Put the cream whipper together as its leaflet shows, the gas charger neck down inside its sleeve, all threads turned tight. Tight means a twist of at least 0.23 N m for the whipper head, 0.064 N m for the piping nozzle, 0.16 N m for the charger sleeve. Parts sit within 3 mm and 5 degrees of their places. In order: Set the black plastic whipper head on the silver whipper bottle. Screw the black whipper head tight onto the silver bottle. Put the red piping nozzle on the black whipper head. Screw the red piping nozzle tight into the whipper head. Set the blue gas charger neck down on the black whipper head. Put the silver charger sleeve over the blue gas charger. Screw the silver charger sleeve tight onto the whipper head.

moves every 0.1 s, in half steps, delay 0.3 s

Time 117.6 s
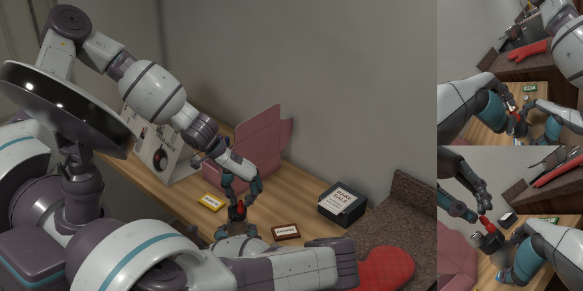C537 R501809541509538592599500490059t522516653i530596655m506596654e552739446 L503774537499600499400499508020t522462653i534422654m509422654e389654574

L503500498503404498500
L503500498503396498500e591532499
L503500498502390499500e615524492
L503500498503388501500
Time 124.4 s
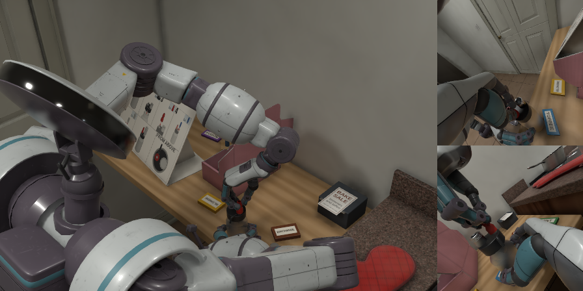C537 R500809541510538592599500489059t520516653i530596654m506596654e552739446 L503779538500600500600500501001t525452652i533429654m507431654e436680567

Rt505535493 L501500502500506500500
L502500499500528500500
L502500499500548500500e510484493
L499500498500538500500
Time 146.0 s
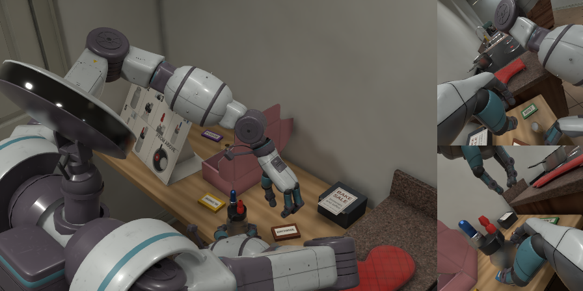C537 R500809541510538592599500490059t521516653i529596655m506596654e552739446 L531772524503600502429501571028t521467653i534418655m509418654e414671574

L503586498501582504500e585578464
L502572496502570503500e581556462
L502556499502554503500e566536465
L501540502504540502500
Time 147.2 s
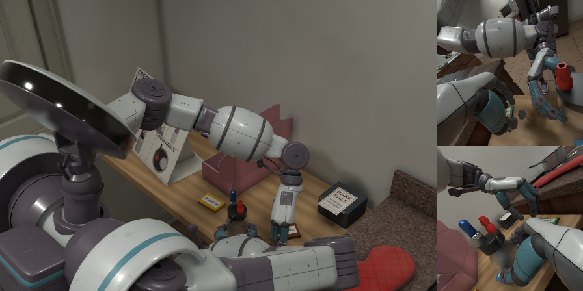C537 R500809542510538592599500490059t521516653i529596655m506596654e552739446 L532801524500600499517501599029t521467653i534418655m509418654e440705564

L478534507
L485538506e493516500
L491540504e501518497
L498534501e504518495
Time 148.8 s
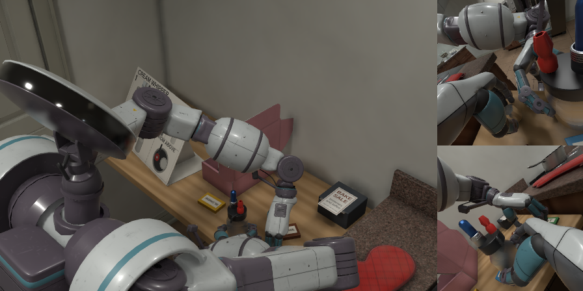C537 R500809542510538592599500490059t521516653i530596655m506596654e552739446 L528814525500600500518500598038t522471653i534413655m509412654e439712563

Lt500499499i499501499m499500499
L499498498t501493497i499502498m499502498
L499486498500498500500t501487496i499505498m499505498
L500468500500492500500i499506498m500505498
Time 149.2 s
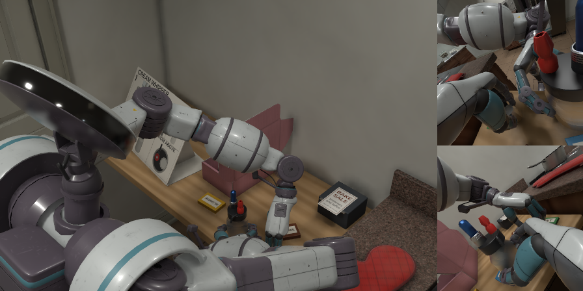C537 R500809541510538592599500490059t521516653i530596655m506596654e552739446 L528814525500600500518500598025t521465654i534421655m510420655e439712563

L501448502500468500500t501487497i499507498m500506498e464466525
L500434500500442500500i499508498e437452538
L498420501501422497500e417438545
L498414501499414498500e412426541
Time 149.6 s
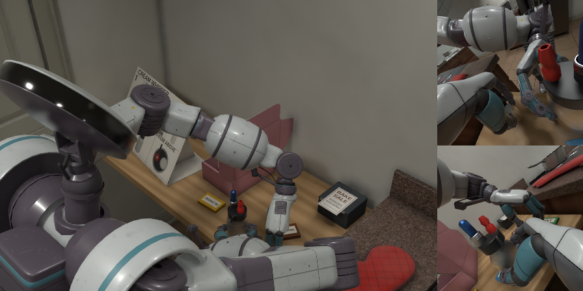C537 R501809542509538592599500490059t522516653i529596655m506596654e552739446 L528810525500600500513500599023t521463653i534420654m509419654e438711564

L498412501498414497500e419412534
L499416498498418497500e435400522
L497426499498428497500e452394511
L497434502498438497500
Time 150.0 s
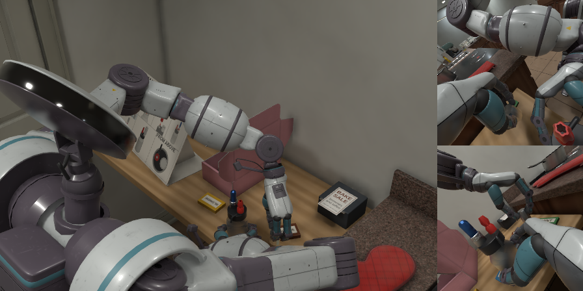C537 R500809542509538592599500490059t521516653i529596655m506596654e552739446 L528794525499600501459499591023t521463653i534420654m509420654e424698572

L497444502501444497500
L497450502502450499500e512366475
L495458503502460499500e524372464
L493468505500468500500e527384458
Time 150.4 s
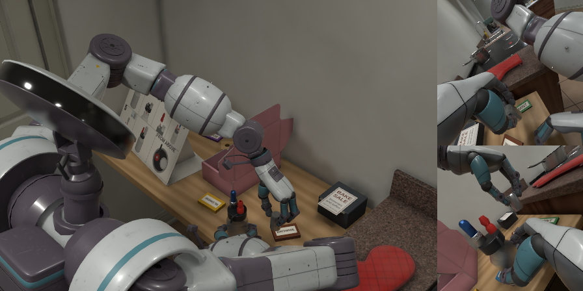C537 R500809542509538592599500490059t521516653i529596655m506596654e552739446 L528779525500600500420500561023t521464653i534420654m509420654e414676575

L495468506499472498500e529396454
L492470506500472500500e514426467
L489476502501472502500e486470493
L490470507500468500500e453520523
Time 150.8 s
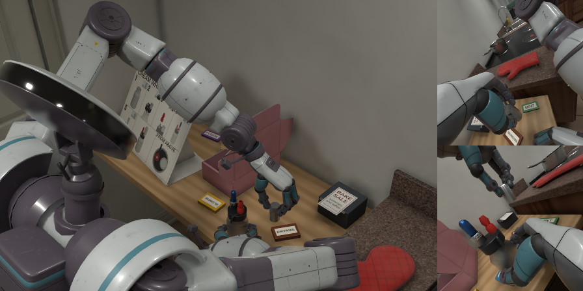C537 R501809541509538592599500490059t521516653i529596655m506596654e552739446 L527771526500600500407500536023t521464653i534420654m509420654e417650568

L480464514500454500500e416568547
L467458523500440500500e404584551
L459450533501430497500e416556533
L443464537501420497500e439532517
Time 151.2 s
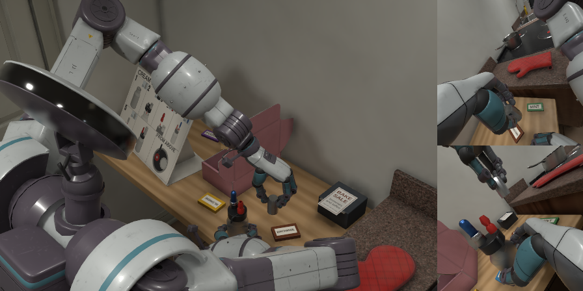C537 R501809541509538592599500490059t522516653i530596655m506596654e552739446 L525766527499600500401499515023t521464653i534420654m509420654e415643566

L433480541502414499500e453516510
L427490545502410499500e472512505
L428498547501414502500e487506502
L434506542501424502500e503508501
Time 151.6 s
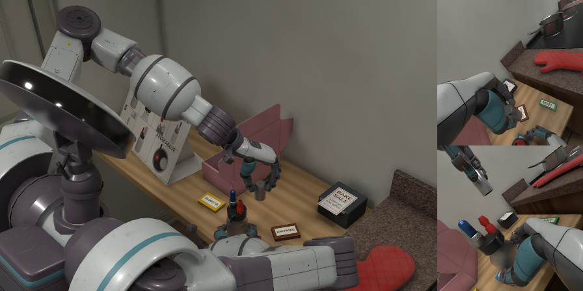C537 R500809542509538592599500490059t521516653i530596655m506596654e552739446 L515757534500600499407500463023t521464653i534420654m509420654e398655574

L449508532501438502500e512504499
L465518519502456503500e522508500
L481518511502472503500e523504499
L492514503501486504500e519502499
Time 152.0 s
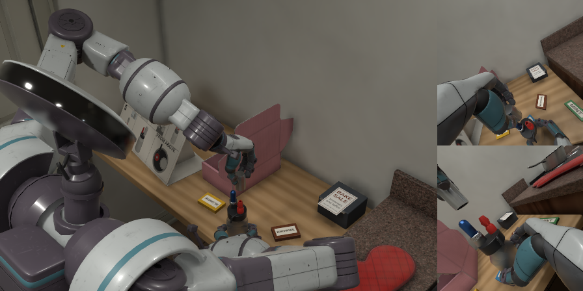C537 R500809542509538592599500490059t521516653i530596655m506596654e552739446 L501757543502600499442500418023t521464653i534420654m509420654e392657575

L497506499
hold
hold
L498504494506500501500
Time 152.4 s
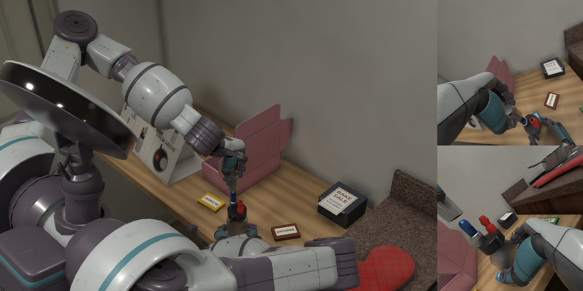C537 R500809542509538592599500490059t522516653i530596655m506596654e552739446 L498760545501600500458500409023t521464653i534420654m509420654e394659575

L499510488508500502500
L500520490
L501528497
L498534501
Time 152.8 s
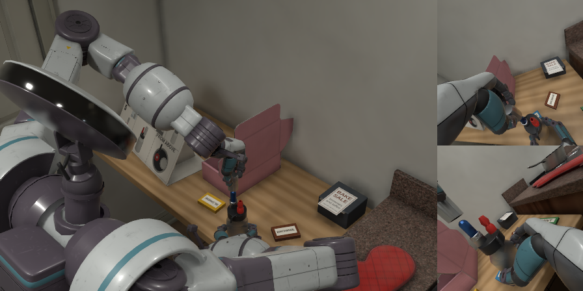C537 R500809542510538592599500490059t521516653i530596655m506596654e552739446 L497760545500600502458502409023t521464653i534420654m509420654e396659575

L498536501e513516501
L499534503
L500530500
L499526498
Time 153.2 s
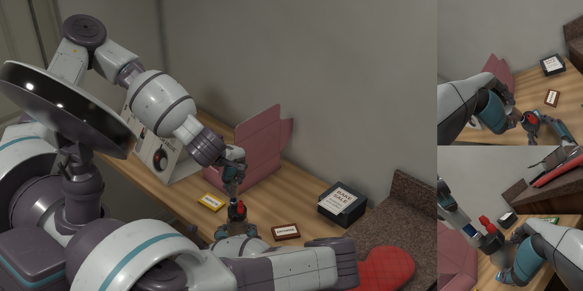C537 R500809542509538592599500490059t522516653i529596655m506596654e552739446 L497766544499600503458503409023t521464653i534420654m509420654e399662575

L500516500
hold
L500504500
hold
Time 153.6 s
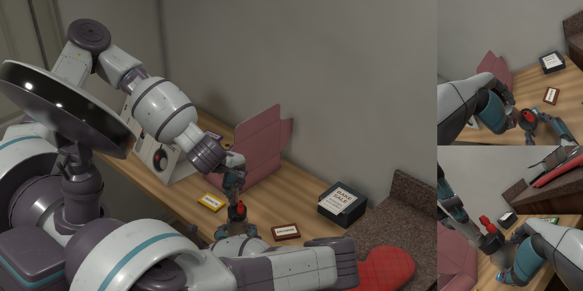C537 R500809542509538592599500490059t522516653i529596655m506596654e552739446 L497772544499600503458503409023t521464653i534420654m509420654e401665576

hold
L498502501501544502500e452490504
L497504502501588502500e402482506
L491504504498608501500
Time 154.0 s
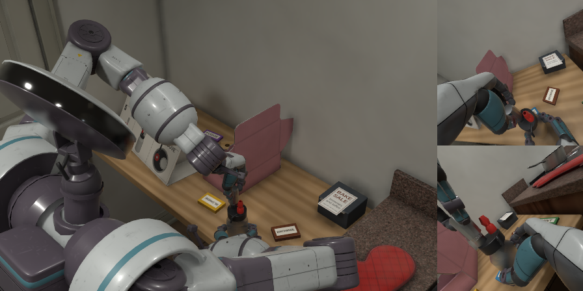C537 R500809542510538592599500490059t521516653i530596655m506596654e552739446 L497772544499600504458503409023t521463653i534420654m509420654e401666576

L489504502498606501500e398476497
L495504503497592499500e436464491
L499504503497576499500
L501504502497566499500
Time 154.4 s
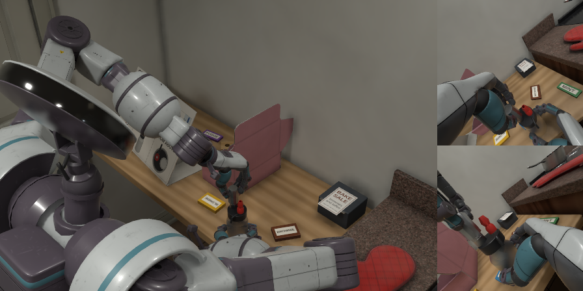C537 R500809541510538592599500490059t521516653i530596655m506596654e552739446 L497772545500600504415502447023t521463653i534420654m509420654e387663576

L498504501498560501500e524432481
L497504502498544501500e523456487
L498504504498530501500e509486496
L498504504498524501500e504498499
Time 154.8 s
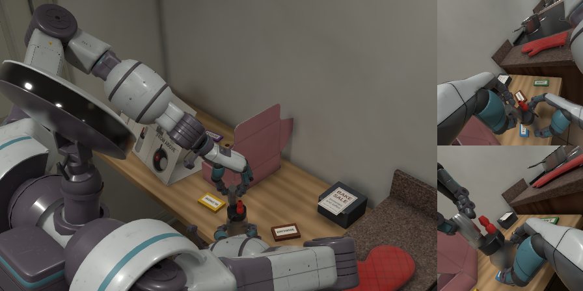C537 R500809541510538592599500490059t521516653i530596655m506596654e552739446 L497772545503600503400503499023t521463653i534420654m509420654e380653574

L498504501498524501500e501504502
L501504502500524500500e498512504
Rt505535493m500489497 L501504502500524500500
L500504500498524501500
